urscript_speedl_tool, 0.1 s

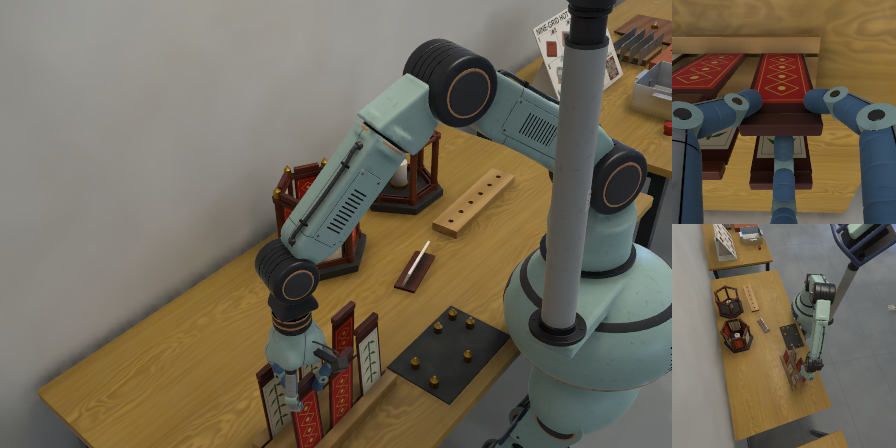R -97 894 772, 0 100 -1, -93 0 -36, 39, tips 0 -28 146, 23 13 147, -23 13 147. Base. Camera 1069, -3 59 81, 100 4 0

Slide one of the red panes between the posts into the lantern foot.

speedl(in_tool([0.000, 0.000, 0.000, 0.00, 0.00, 0.00]), a=5)
rq_move(210)
set_thumb([0.000, 0.019, 0.009])
set_index([0.000, 0.000, 0.000])
set_middle([0.000, 0.000, 0.000])
set_base([0.000, 0.000, 0.00])
